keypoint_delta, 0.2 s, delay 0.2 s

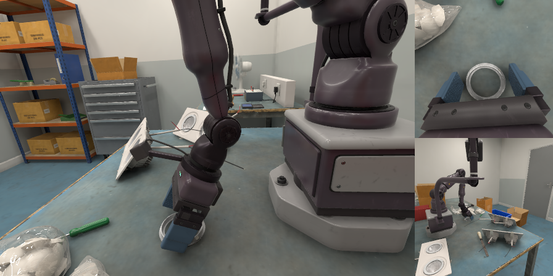R -71 249 285, -49 87 -9, -18 0 98, 90. Camera 272, -2 33 94, 100 5 0

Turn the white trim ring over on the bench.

R501500499498500506500499495
